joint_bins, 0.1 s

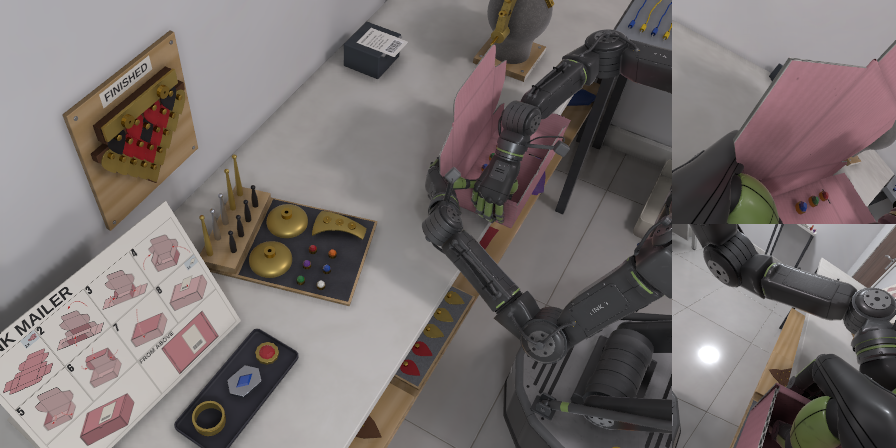R joints 77 17 -89 94 91 -52 -11, 390 99 25, -13 1 -99, 6 100 0, 3, tips 16 32 122, 21 50 124, 4 51 126, -12 54 120, -28 54 109. L joints 25 23 -16 91 87 -63 30, 504 57 76, -28 -93 -25, -96 25 14, 76, tips 12 2 122, 21 -89 125, 4 -89 125, -13 -90 122, -27 -90 109. Torso joints 326. Base. Camera 147 1163 1262, 34 -54 -77, -85 -53 0

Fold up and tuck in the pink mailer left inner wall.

128 128 128 128 128 128 128 0 128 128 128 128 128 128 128 128 128 128 128 128 128 126 128 128 128 128 128 128 128 128 211 129 128 128 128 128 128 128 128 128 128 128 128 128 128 128 128 128 128 128
